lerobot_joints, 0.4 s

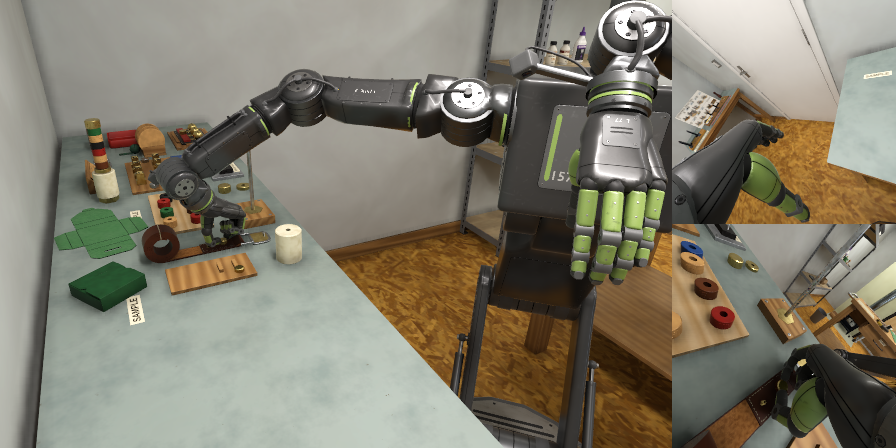R joints 49 94 -84 58 98 -97 159, 121 -709 869, -1 0 -100, -95 31 1, 5, tips 18 32 106, 22 61 108, 7 44 64, -10 42 57, -22 41 52. L joints 115 8 -86 102 79 -95 93, 421 -65 1149, 0 0 -100, -100 0 0, 96, tips 15 12 123, 21 -106 124, 4 -106 125, -13 -107 122, -28 -104 102. Torso joints 432. Base. Camera 941 -174 1400, -85 -28 -45, -32 95 1
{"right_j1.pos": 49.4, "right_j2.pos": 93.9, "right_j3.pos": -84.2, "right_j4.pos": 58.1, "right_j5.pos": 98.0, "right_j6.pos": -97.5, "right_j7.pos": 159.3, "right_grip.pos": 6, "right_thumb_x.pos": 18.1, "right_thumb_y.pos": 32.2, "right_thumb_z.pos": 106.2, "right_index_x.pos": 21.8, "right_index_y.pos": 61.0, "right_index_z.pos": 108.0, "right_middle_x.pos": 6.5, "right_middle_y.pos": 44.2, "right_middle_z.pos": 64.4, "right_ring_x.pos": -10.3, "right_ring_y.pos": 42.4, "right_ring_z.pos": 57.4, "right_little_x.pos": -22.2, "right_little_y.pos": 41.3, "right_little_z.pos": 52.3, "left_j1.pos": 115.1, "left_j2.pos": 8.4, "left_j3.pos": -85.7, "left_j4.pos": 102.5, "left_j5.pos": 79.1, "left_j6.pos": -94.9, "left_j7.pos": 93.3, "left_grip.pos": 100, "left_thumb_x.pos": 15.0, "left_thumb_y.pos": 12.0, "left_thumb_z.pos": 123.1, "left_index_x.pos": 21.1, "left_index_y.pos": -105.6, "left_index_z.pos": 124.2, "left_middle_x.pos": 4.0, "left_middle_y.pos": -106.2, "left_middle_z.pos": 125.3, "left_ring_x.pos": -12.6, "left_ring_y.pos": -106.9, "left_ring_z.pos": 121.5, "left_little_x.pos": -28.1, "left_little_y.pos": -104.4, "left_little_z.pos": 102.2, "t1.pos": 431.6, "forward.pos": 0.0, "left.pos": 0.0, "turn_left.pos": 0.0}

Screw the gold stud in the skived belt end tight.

{"right_j1.pos": 47.8, "right_j2.pos": 98.9, "right_j3.pos": -83.8, "right_j4.pos": 71.3, "right_j5.pos": 88.6, "right_j6.pos": -91.0, "right_j7.pos": 150.5, "right_grip.pos": 13, "right_thumb_x.pos": 18.1, "right_thumb_y.pos": 28.0, "right_thumb_z.pos": 106.1, "right_index_x.pos": 21.7, "right_index_y.pos": 65.9, "right_index_z.pos": 107.9, "right_middle_x.pos": 6.5, "right_middle_y.pos": 43.7, "right_middle_z.pos": 66.9, "right_ring_x.pos": -10.2, "right_ring_y.pos": 42.3, "right_ring_z.pos": 59.3, "right_little_x.pos": -21.9, "right_little_y.pos": 41.2, "right_little_z.pos": 54.4, "left_j1.pos": 115.2, "left_j2.pos": 8.5, "left_j3.pos": -85.7, "left_j4.pos": 102.7, "left_j5.pos": 79.1, "left_j6.pos": -94.9, "left_j7.pos": 93.3, "left_grip.pos": 100, "left_thumb_x.pos": 15.0, "left_thumb_y.pos": 12.0, "left_thumb_z.pos": 123.1, "left_index_x.pos": 21.1, "left_index_y.pos": -105.6, "left_index_z.pos": 124.2, "left_middle_x.pos": 4.0, "left_middle_y.pos": -106.2, "left_middle_z.pos": 125.3, "left_ring_x.pos": -12.6, "left_ring_y.pos": -106.9, "left_ring_z.pos": 121.5, "left_little_x.pos": -28.2, "left_little_y.pos": -104.4, "left_little_z.pos": 102.2, "t1.pos": 431.6, "forward.pos": 0.1, "left.pos": 0.1, "turn_left.pos": 0.0}
